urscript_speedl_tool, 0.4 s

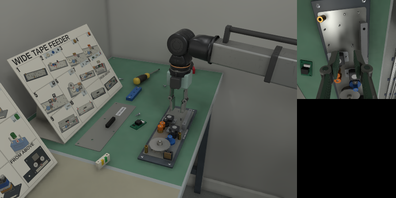R 101 495 808, 0 100 0, 91 0 -42, 26. Base. Camera 561, 0 50 87, 100 0 0

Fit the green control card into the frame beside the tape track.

speedl(in_tool([-0.120, -0.175, -0.001, 0.01, -0.01, 0.37]), a=5)
rq_move(178)
set_base([0.000, 0.000, 0.000])
